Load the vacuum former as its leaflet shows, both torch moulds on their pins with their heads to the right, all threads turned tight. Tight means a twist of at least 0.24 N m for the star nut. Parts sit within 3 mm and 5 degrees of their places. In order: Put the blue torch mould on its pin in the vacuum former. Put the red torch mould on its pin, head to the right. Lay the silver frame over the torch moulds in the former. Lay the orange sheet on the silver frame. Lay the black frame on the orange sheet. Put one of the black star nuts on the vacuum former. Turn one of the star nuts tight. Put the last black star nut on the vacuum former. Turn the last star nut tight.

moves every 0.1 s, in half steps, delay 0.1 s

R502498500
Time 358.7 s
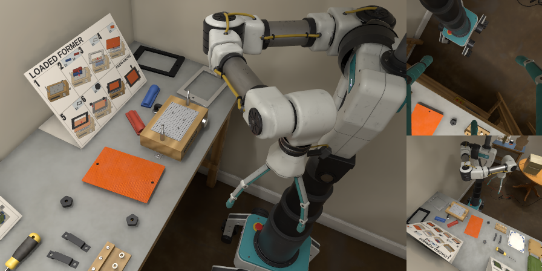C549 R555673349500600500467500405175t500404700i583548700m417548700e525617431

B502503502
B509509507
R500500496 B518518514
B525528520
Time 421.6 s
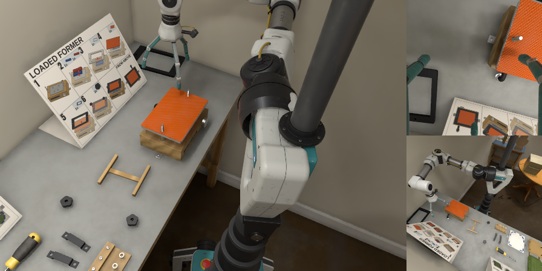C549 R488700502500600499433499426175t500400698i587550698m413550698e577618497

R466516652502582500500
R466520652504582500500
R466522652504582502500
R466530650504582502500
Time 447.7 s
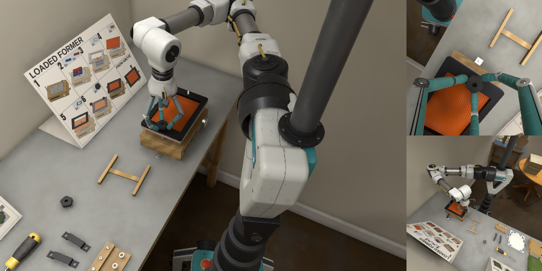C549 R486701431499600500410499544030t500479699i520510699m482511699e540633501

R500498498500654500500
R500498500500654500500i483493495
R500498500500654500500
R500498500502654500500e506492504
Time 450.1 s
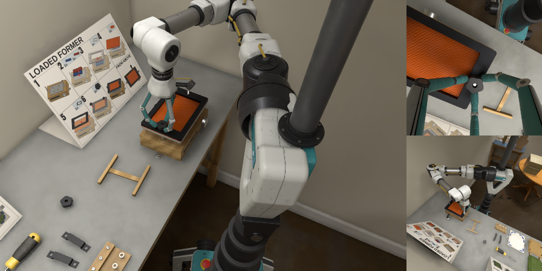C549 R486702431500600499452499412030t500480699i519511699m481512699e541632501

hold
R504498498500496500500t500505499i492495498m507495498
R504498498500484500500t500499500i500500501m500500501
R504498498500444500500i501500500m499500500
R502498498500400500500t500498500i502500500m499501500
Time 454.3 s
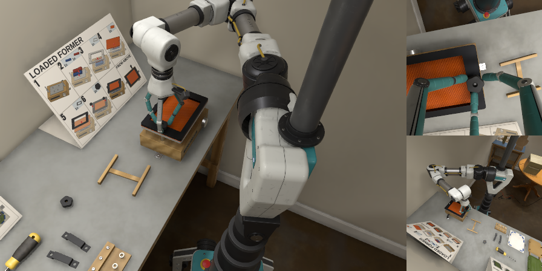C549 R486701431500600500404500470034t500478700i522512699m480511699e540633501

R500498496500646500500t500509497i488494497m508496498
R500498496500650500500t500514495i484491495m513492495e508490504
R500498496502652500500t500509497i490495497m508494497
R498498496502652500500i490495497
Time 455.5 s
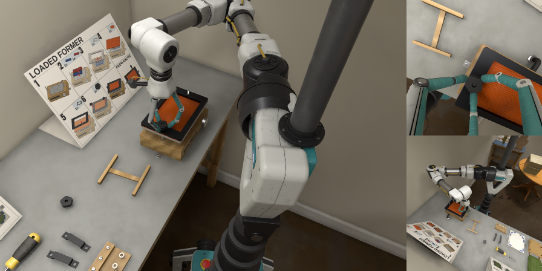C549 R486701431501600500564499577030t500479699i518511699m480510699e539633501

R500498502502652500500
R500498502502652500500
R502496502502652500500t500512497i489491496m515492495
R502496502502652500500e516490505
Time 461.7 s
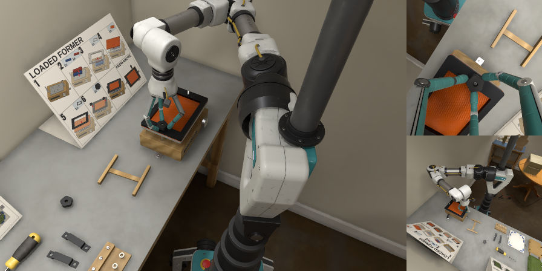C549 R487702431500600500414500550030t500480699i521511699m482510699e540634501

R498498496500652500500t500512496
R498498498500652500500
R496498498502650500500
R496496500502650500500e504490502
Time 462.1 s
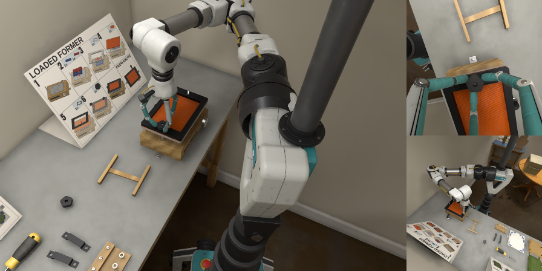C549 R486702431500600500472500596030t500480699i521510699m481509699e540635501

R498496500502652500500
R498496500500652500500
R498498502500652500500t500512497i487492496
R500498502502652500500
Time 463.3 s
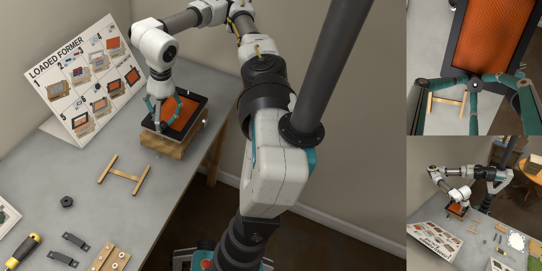C549 R486702431500600500566499425030t500481699i520511699m481510699e540634501

R506496502500652500500
R506496500500652498500t500510497i485490495m516490494
R506498498500644498500
R506498498500604498500
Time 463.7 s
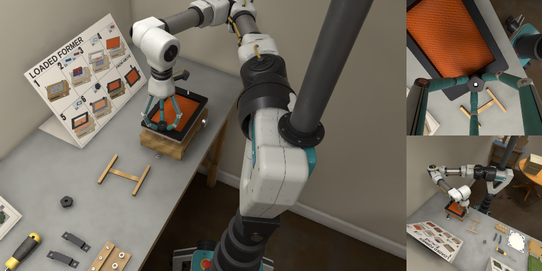C549 R486702432500600499485499401030t500481698i521511699m482510699e541634501

hold
hold
R504496498502506500500
hold
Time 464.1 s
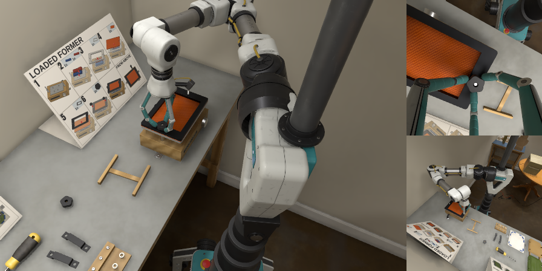C549 R486702432500600499452499412030t500481698i521511699m481510699e541634501

hold
hold
R504496498500494500500t500505499i492495498m508495498
R504496498500484500500t500499500i500500501m500500501
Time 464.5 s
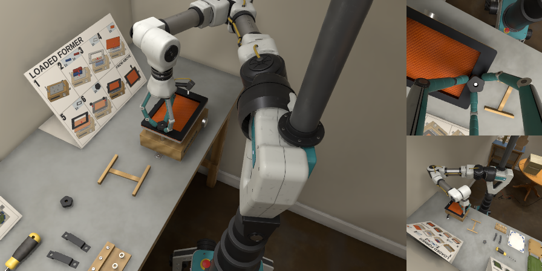C549 R486702432500600499451499413030t500481698i521511699m481510699e541634501

R504496496500444500500i501500500m499500500e508490502
R504498496500400500500t500498500i502500500m499501500
R504498496500366500500t500498500i502501499m499501499
R502498496500352500500t500497500i502501500
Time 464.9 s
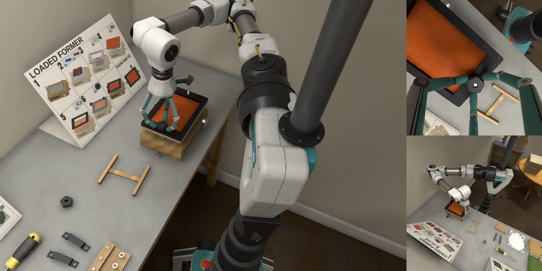C549 R486702432500600499495499400036t500478699i523512699m478511700e541634501

R502498496500348500500i501501500m500501499
R502498496500346500500t500499500i499500500
R502498496500346502500
R502498496500346502500
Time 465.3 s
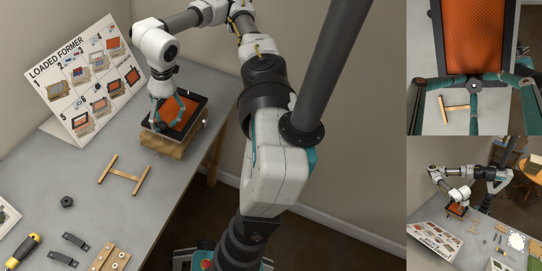C549 R486702431501600499566499425038t500476699i524513699m477512699e540634501

R502498496500346502500
R502498496500346500500
R502496496500346500500e506492502
R502496496500346500500
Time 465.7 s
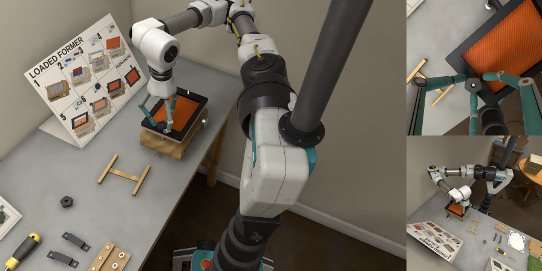C549 R486702431501600500599499514038t500476699i523512699m478512699e539635501

R502496498500346502500t500501499
R504498498500346502500
R504498498500346500500t500502499
R504498498500346500500t500502500
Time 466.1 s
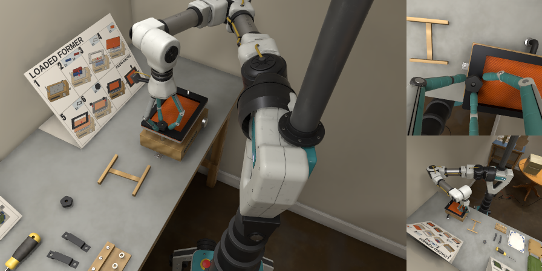C549 R486702431500600501552499586038t500475698i523512699m478512699e539634501

R502498498500346500500t500503500
R502498498500346500500
R502498498500346500500
R502498498500346500500
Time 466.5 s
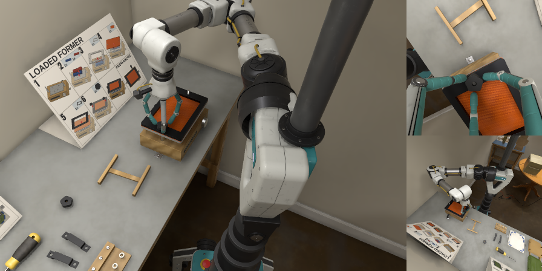C549 R487702431500600501466499594038t500476699i523512699m478512699e540634501

R500498498500346500500
R502498498500346500500
R502498498500346500500
R502498498500346500500e514488503
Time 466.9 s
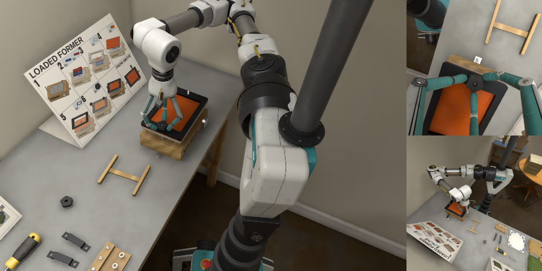C549 R487702431499600500406499534037t500478698i523512699m478512699e540635501

R502496498500346500500t500499500
R500496498500354500500
R502498498500394500500t500497500m499501500
Rt500497501
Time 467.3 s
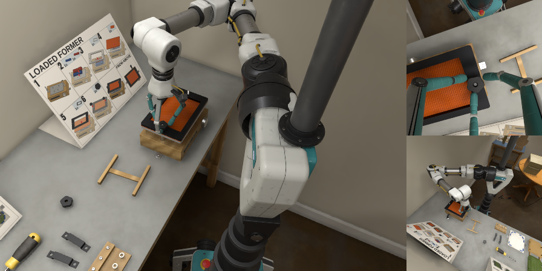C549 R486702431500600500411499455038t500476698i523513699m478512699e541633501

R502498496500478500500i500501500
Rt500498501
hold
hold
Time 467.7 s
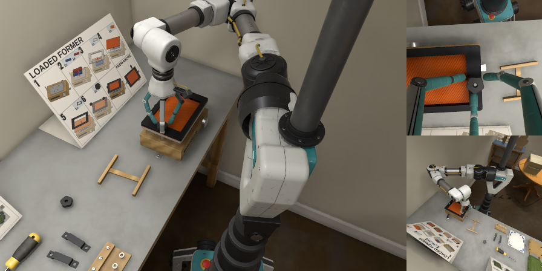C549 R486702431500600500416499446041t500473700i523513699m477513699e541633501

R502498498500502500500t500505500i496498500m504499500
R502498498500506500500
R502498498500516500500t500505500i496498500
R502498496500534500500t500505500i501500500m503498500
R502498496500572500500t500505500m499500500
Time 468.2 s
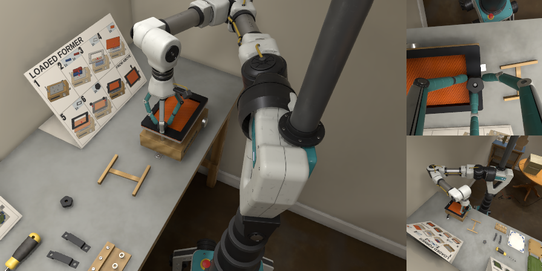C549 R486702431500600499414499449034t500478700i521512700m479513699e541633501

R502498496500610500500t500502499i496499499m502498499
R500498494500634500500t500506498i489495497m507495498
R498498496500646500500t500510496i483492495m513492496
R498498496500650500500t500512496i483491494m515491495
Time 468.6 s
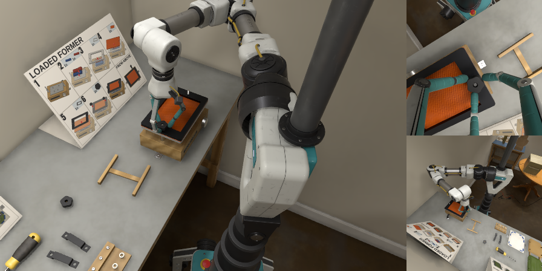C549 R487702431500600500400500499032t500480699i521511699m480512699e540634501

R500496498500652500500i484492495
R500496498502652500500i484493495
R498496498502652500500m513492496
R498498498502652500500
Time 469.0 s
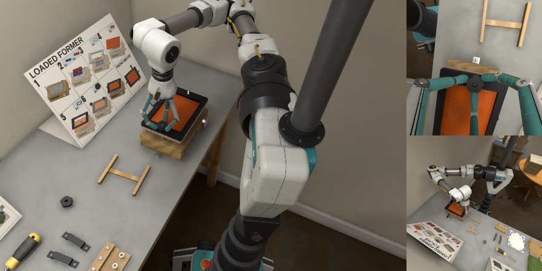C549 R486702431500600500434500575030t500480699i520510699m482511699e540634501

R498498500500652500500e510492501
R498496500500652500500
R498496502500652500500
R500498502502652500500i486493495m515493495
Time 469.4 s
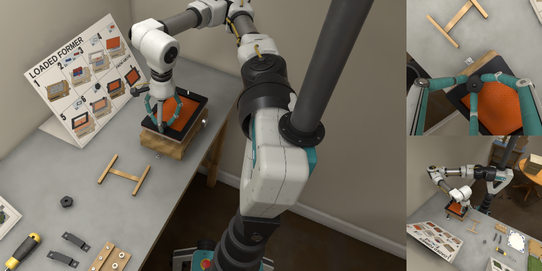C549 R486702431500600500515500599030t500480699i519510699m480510699e539634501

R500498502502652500500
R502496502502650500500
R502496502502650500500
R502496502502652500500
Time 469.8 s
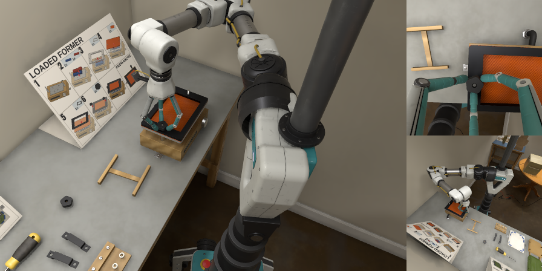C549 R486702431501600500590499543030t500480699i518511699m480510699e539635501

R502498502502652500500
R504498502500652500500
R504496502500652500500
R504496500500652500500e516486503
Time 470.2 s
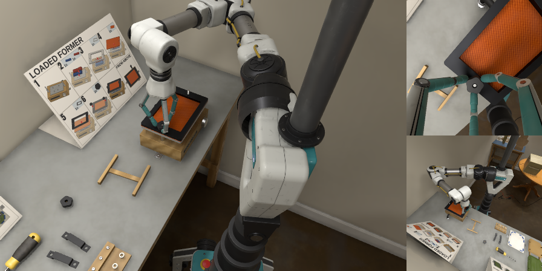C549 R486702431501600500595499469030t500480699i518511699m480511699e540635501

R504496500502652500500i487491496m517493495
R506496500502652500500
R506498498500652500500
R506498498500652498500i484491495m515490495
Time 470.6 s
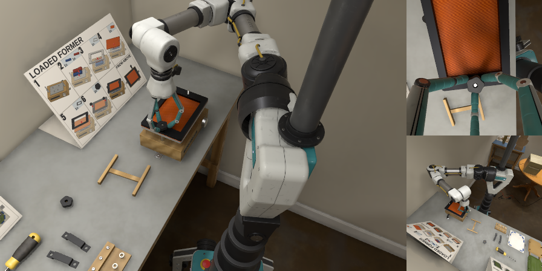C549 R486702432500600500527500404030t500481699i520511699m481513699e541633501

R506498498500644498500
R504496496500602498500
R504496496500556500500
hold
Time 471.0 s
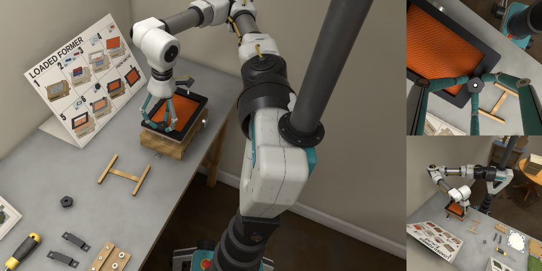C549 R486702431500600499456499410030t500481699i520511699m481512699e541634501

hold
hold
hold
R502496498500496500500t500505499i492496498m508495498
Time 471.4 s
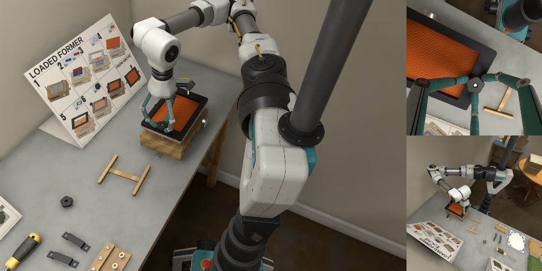C549 R486702431500600499452499412030t500481699i520511699m481512699e541634501

R502496498500486500500t500499500i500500501m500500501
R502496498500444500500i501500500m499501500
R502498496502400500500t500498500i501500500m499501500
R500498496500366500500t500498500i502500499m499501499
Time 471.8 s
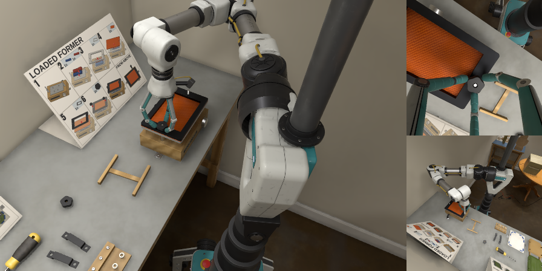C549 R486702431500600499476499403034t500479699i521512700m479513700e541634501

R500498496500352500500t500497500i502501500m499501500
R502498496500348500500i502501500m499501500
R502498496500348502500t500497500i501501500
R502498496500346502500
